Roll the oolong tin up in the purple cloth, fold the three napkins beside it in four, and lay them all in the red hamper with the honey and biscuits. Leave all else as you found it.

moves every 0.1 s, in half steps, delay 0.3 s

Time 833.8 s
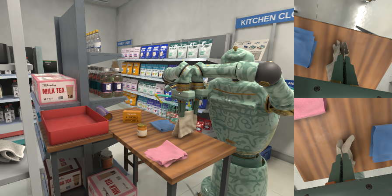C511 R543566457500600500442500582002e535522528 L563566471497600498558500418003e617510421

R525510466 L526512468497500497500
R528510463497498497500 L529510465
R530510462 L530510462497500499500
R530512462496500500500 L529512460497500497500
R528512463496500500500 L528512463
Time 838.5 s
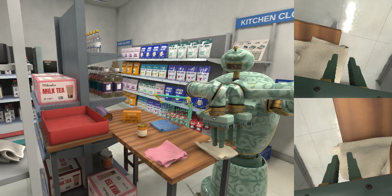C511 R573581415508599489443514581018e565534493 L595581426501600495558495419023e658524390

R478470521497500497500 L505500470527500519500
R471470524497500497500 L504498466527500519508
R471472524497500497500 L504496466524500518500
R475476523497500497500 L503496471524500518507
R480480519497500497500 L499496477527500519500
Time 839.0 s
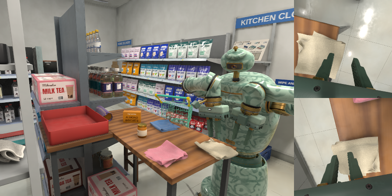C511 R568572419510599486443517580021e557530499 L596579419486597518557522421047e675534386

R483486516 L498496479525500520505
R485490512499500498500 L496498484523500519500
R489492511 L495502487522500517504
R491492510497500499500 L496506489524500516500
R493492509 L496512491524500516504
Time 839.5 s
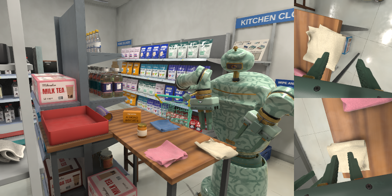C511 R562567424512598483443521580021e552528504 L596578412472588538551548428059e684541386

R493492509 L494516491522500517500
R492494507499500498500 L493518492521500515504
R494496507 L493520494521500515500
R496496506497500499500 L493524494522500517505
L494526496522500517500
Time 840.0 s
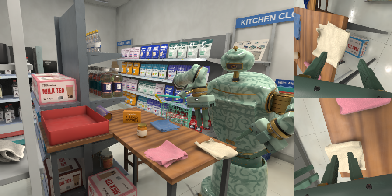C511 R559565426513598482443522579021e548528507 L595582408458571557541571442071e690547387

R499498503 L495520498518500512500
Le498518501
R501498502e499508498
L501500502500500500500
hold
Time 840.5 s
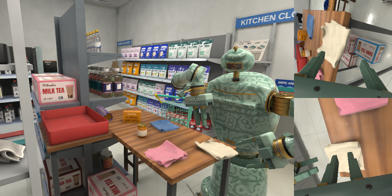C511 R558565427514597480444524579021e547528508 L593587407451554568531584456076e691551387

L501498502
L498502507
L490510517
L484514524
L482512526
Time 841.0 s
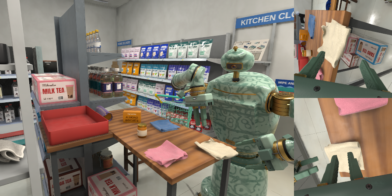C511 R558565427514597481444524579021e547529508 L593588407450553569530585457076e691553387

L482508526500500500497
L482506526
L482504526
L482502526
L482502526
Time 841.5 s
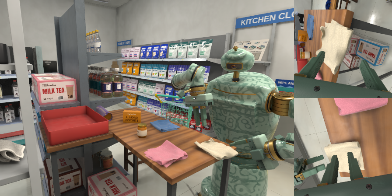C511 R558565427514597481444524579021e547529508 L588591413450553569530585457073e687555387

L482500526e486496497
L487500520
L494498511
hold
hold
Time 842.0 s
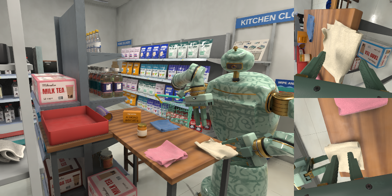C511 R558565427514597481444524579021e547529508 L583592420450553569530585457073e683555386

hold
L501498502500500500488
hold
hold
hold
L500498500498500501489
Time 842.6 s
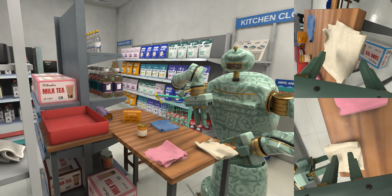C511 R558565427514597481444524579021e547529508 L583592421450553569530585457069e683555386

hold
hold
L503500501500500500491
hold
L501498502
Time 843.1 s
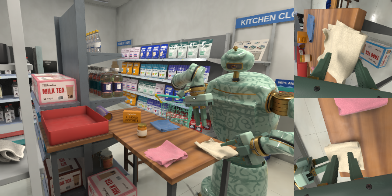C511 R558565427514597481444524579021e547529508 L583592421450553569530585456050e683555386

L501498502500500500491
hold
L500498500500500500493
hold
hold
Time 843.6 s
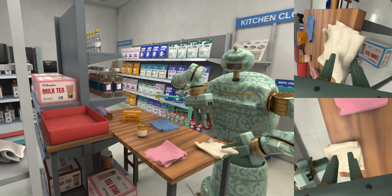C511 R558565427514597481444524579021e547529508 L583592421450553569530585456032e683555386

L501498502500500500495
hold
L501498502500500500496
hold
L499498503500500500496
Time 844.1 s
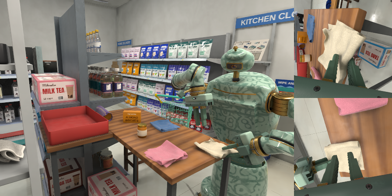C511 R558565427514597481444524579021e547529508 L583592421450553569530585456020e683555386

hold
L501498502
L503498501501500502497
L501498502501500502497
L500498500500500500497
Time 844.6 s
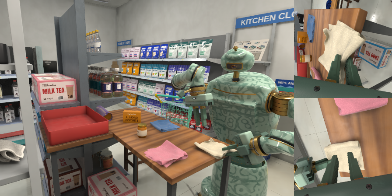C511 R558565427514597481444524579021e547529508 L582591421450553569530585456012e682555386

hold
hold
L501500504500500500503
L501500504500500500497
L501500502500500500497
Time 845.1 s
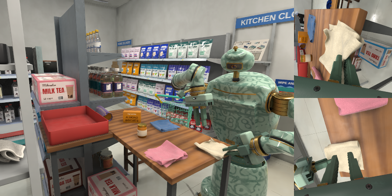C511 R558565427514597481444524579021e547529508 L583591421450553569530585457007e683555386

hold
hold
hold
L499498503500500500490
hold
hold
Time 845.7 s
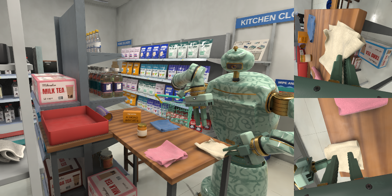C511 R558565427514597481444524579021e547529508 L583591421450553569530585457005e683555386

hold
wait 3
R492494518502502499500 L500494504497500499500
R484490535504506500500 L499490503495500498500
R478486543505508502500 L499484503495500498500
R480486542506508504500 L501482502497500497500
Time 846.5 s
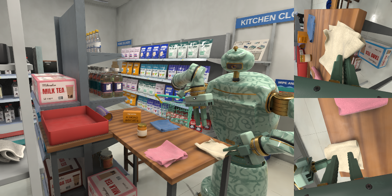C511 R558565427514597481444523579021e547529508 L583591421450553569531585456005e683555386

R481488544508508503500 L502480499494500496500
R480488547507508502500 L502478499494500496500
R477486550507512502500 L501478504491500493500
R476486553507516502500 L498474505487500490500
R476486555507520502500 L496470506485500489500
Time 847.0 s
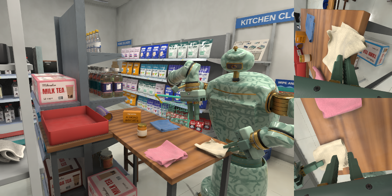C511 R552562439510598485449518584021e541526516 L583587421452558566533581452004e682553386

R475486555507520502500 L495468509483500490500
R476486555507520502500 L494468513484500491500
R477488556507520502500 L493468514485500489500
R479490556506520500500 L489466515484500487500
R479494556506522500500 L487466516480500487500
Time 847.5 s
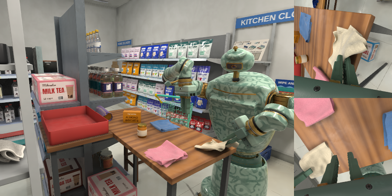C511 R545558454506599490465512593021e534522529 L582579423458571557541570442004e677546385

R479494556504522500500 L488466520477500485500e453450506
R481494555504520500500 L487464522479500485500e448446510
R485494553504520500500 L487464520479500485500e449444514
R486496551504522500500 L488468520479498485500e446450517
R489498548504524499500 L490470517480498487500e455454518
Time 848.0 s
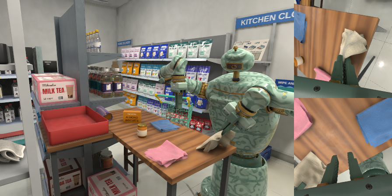C511 R539556469504600493484508598021e530521542 L578570427468585542549553431004e666535386

R491498549502524499500 L490472517482500488500e459452521
R495498547502524499500 L491474514484500487500e461458520
R497498546501524497500 L493474514484500487500e460460524
R498500544501524497500e491514538 L492476512483500490500e465460525
R501500540502522499500 L494480511483500490500
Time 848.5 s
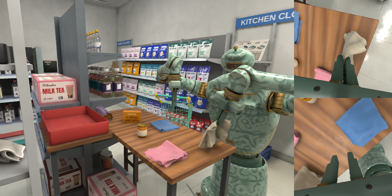C511 R536556481503600494504506600021e528522552 L575563432479594528554535424003e656524390

R501500525502514499500 L497488508
hold
hold
hold
hold
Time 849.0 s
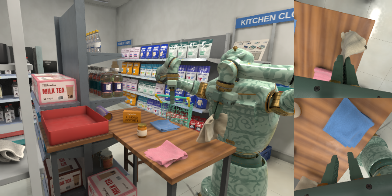C511 R536556490504600494522505597021e526524561 L574558434487598516557521420003e647515396

R503498501
R503498501
hold
hold
hold
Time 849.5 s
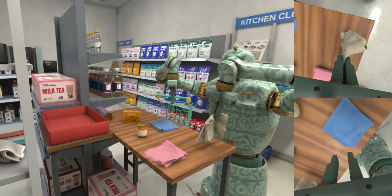C511 R536556490504600495522504598021e526524561 L574559434487598517557521420003e647515396

hold
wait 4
R499498524501506502500 L509486490500494500500
R497498546500514504500 L515474477501490502500
R497498557500516504500 L519468473501488502500
R498498559501516504500 L519472473501486502500
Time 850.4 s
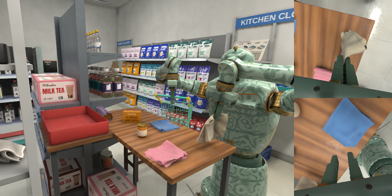C511 R536556492503600495523504597021e526524563 L574558433487598516558521421003e648515396

R496500560501516504500 L518474469503486501500
R496500560501516504500 L520474468503488501500
R498498561501516504500 L520476468501488502500
R500498565502516506500 L521478466501486502500
R500498565502516506500 L521482466501486502500
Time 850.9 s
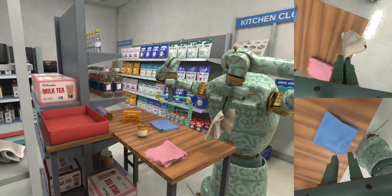C511 R535556507498600495537506593021e527526578 L579550425483597516567524429003e656513394

R499498567501516504500 L522484463501486502500
R499500567501518504500 L521484461499486503500
R501506568503522503500 L521484461500484504500
R502510570503524503500 L521486460500484506500
R501514573503522503500 L522488457498482505500
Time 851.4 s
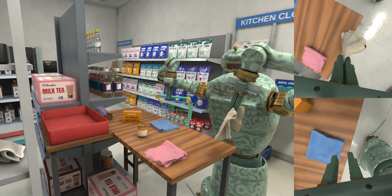C511 R534556523494600496550507587021e531528591 L584546416479597515574526438003e663513393

R502518577503522503500 L523488454498482505500e527518492
R503524578503524503500 L523488454498484505500e529522491
R504526576505524502500 L522492453500484504500
R505528578505524502500 L524492452500482506500
R505532582503524503500 L525492449498482507500
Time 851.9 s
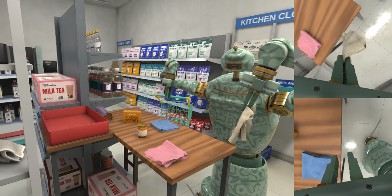C511 R535561545490599500568507573021e541536611 L590543403471595510582530451003e673517391

R505530578503522503500 L524494452498484505500
R504518548 L514496471499490503500
R502506516503504501500
hold
L501500502
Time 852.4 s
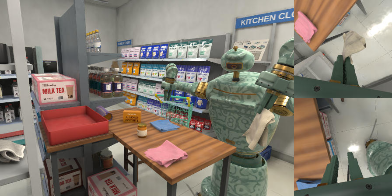C511 R536568564488599504581507559021e554547624 L595541391466594505586534463003e680521390

hold
R500500500 B501499499
B502498497
B504496495
B506495493
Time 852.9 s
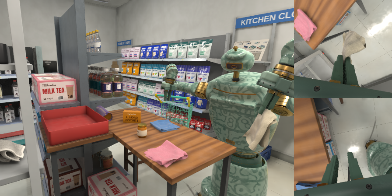C511 R536568564488599505581507558021e554547624 L595541391466594505586534463003e680521390

B507493491
B509492488
B511490486
B512488485
B513487483
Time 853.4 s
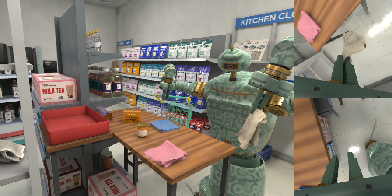C511 R533568567488599505582507556021e553546627 L588541393466594506585534461003e674521391

B515486481
B516485479
B517483477
B518482476
B520481475
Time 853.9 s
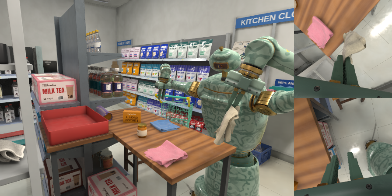C511 R524568579489599506586507550021e549546638 L567541401466594508582534455003e651521392

B521480473
B521479472
B522478471
B523477470
B524477469
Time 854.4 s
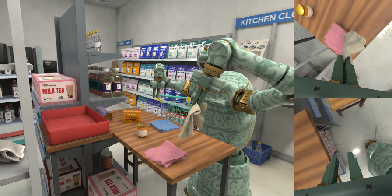C511 R516568593489599507590507542021e545546648 L542541413467594511578534448003e629521396

B524477469
B524476469
B525475468
B525475467
B525475467
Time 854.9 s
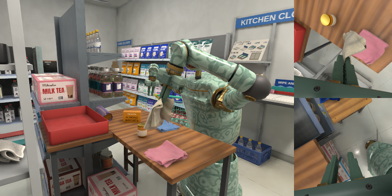C511 R505568616490599508595507531021e541546668 L509541433469594515571534438003e590521407

B525475467
B525475467
B525476468
B524476469
B523477469
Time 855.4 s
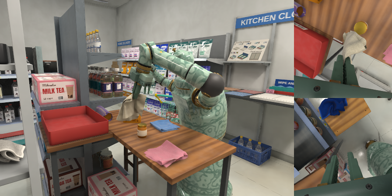C511 R499568637491599509598507520021e540546683 L482541455471594519564534431003e562521418

B523477470
B523478471
B522479472
B521480472
B520480474
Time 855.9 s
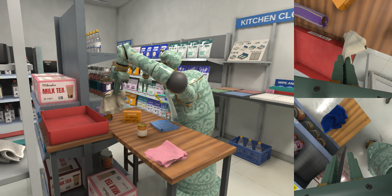C511 R494568659492599510599507509021e541546700 L456541481473594522555534424003e532521435

B519481475
B517483477
B516484479
B515485481
B514487482
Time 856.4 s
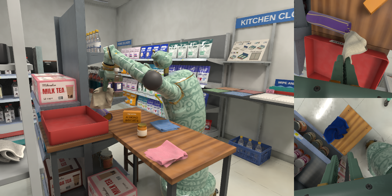C511 R492568680493599511600507498021e543546718 L435541507476594525547534418003e503521455

B513488483
B511490486
R502498499 B510491488
B508492490
B506494492
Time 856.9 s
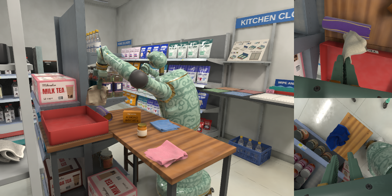C511 R492568693494599511599507491021e545546727 L424541523477594526541534415003e488521467

B505496494
B503497496
hold
hold
hold
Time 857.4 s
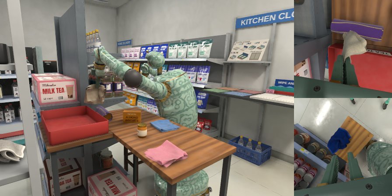C511 R492568698494599511599507489021e547546731 L420541531478594527539534414003e482521473

hold
hold
hold
hold
hold
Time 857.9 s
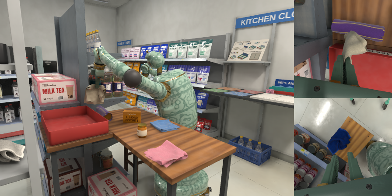C511 R492568698494599511599507489021e547546731 L420541531478594527539534414003e482521473

hold
hold
L472498479504498505500
L443498458507494508500
L433502449510494509500
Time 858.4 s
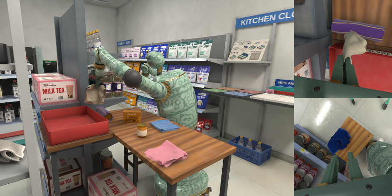C511 R492568698494599511599507489021e547546731 L420541531478594527539534414003e482521473

L434500453511494511500
L435500455511492513500
L435500457510492513500
L438502458509492512500
L438502458509494512500
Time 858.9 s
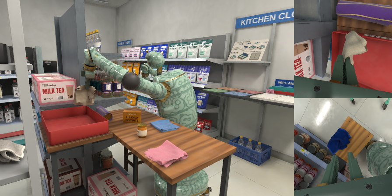C511 R492568698494599511599507489021e547546731 L405541520471590533540543419003e480524473

L436508459511494511500
L435514461511494511500
L434522464510494509500
L437528467510494509500
L445532470510494509500
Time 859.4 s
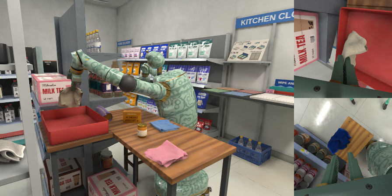C511 R492568698494599512599507489021e547546731 L386544508460582540541555427003e474528477

L453532474510494509500
L466534479507496506500
L476536482
L483534485
L490532487
